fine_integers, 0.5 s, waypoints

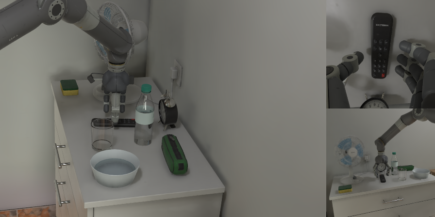R 466 -577 50, 0 0 -100, 98 -19 0, 70, tips 0 -48 176, 30 45 178, 0 46 178, -30 46 178. Camera -1303 -167 967, 85 -29 -44, -29 -96 7
46642,-57665,4995,-24197,-20017,-5,7033,0,-4812,17568,3034,4532,17798,0,4551,17800,-3034,4593,17800

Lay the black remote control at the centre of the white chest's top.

46701,-57764,4378,-24189,-20024,-23,7134,0,-4873,17570,3034,4609,17799,0,4598,17804,-3034,4565,17793
